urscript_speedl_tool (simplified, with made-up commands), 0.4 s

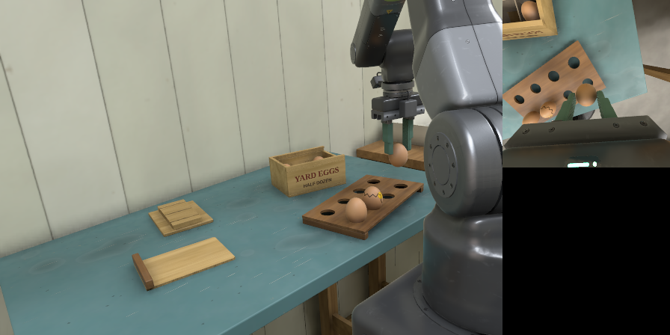R 313 288 938, 0 100 0, 94 0 34, 40. Base. Camera 405, -3 30 95, 99 11 0

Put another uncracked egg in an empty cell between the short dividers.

speedl(in_tool([0.171, -0.154, -0.046, 0.00, 0.00, 0.00]), a=5)
rq_move(167)
set_base([0.000, 0.000, 0.000])
